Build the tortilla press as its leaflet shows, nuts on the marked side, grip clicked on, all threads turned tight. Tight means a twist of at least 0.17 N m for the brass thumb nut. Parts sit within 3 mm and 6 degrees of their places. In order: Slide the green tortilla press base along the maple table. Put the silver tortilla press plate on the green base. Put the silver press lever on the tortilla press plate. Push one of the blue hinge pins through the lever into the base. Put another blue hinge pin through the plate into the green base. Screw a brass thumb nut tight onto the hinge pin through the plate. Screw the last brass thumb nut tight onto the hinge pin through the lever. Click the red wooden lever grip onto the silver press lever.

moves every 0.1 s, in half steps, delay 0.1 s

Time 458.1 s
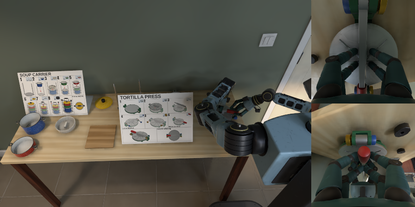C546 R618753481432571518476501403019t518485630i519519630m481505630r481496630e712705419 L593759488486599503524500597029t519523631i519478631m481479631r481523631e558696422

Lm500499500
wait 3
L501496496
L501490496
L500484498
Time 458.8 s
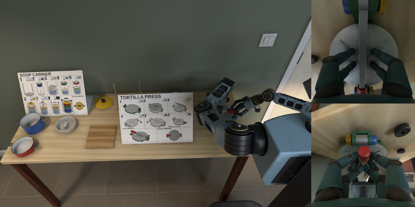C546 R618753481432571518476501403019t518485630i519519630m481505630r481496630e712705419 L593760488486599503524500597034t519525631i519475631m481475631r481525631e558696422

L500476498
L500466498
L501456496
L501444496
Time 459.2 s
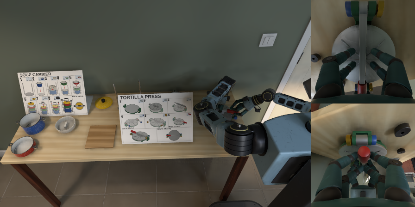C546 R618753481432571518476501403019t518485630i519519630m481505630r481496630e712705419 L593756488486599504524500597034t519525631i519475631m481475631r481525631e557695422

L501438496
L500442498
L500456498
L500472498
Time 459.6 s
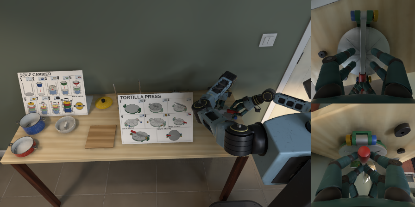C546 R618753481432571518476501403019t518485630i519519630m481505630r481496630e712705419 L593747488486599504524500597034t519525631i519475631m481475631r481525631e555692423

hold
hold
hold
hold
hold
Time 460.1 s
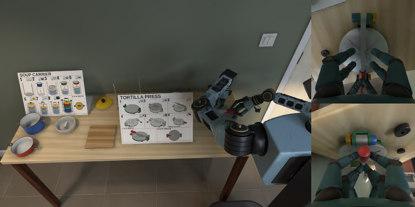C546 R618753481432571518476501403019t518485630i519519630m481505630r481496630e712705419 L593745488486599503524500597034t519525631i519475631m481475631r481525631e555691424

hold
hold
L502500498
hold
Rt500526486i501461475
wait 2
R502498500500498500500 L501498496
R502498502500496500500
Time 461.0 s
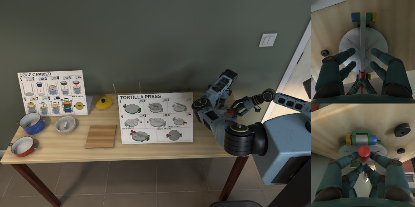C546 R618753481432571518476501403019t518485630i519519630m481505630r481496630e712705419 L593745488486599503524500597034t519525631i519475631m481475631r481525631e555691424

R504498503
hold
hold
hold
